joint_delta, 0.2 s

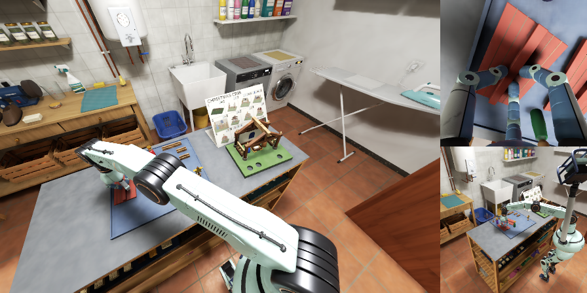R joints -35 67 35 -4 71 129, 572 407 37, 2 3 -100, -6 -100 -3, 20, tips 0 -19 147, 15 9 146, -15 9 146. Torso joints 292. Base. Camera 41 171 684, 60 -33 -73, -48 -87 0

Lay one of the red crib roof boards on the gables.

R500499502500498500482t500506497i494496495m506496496
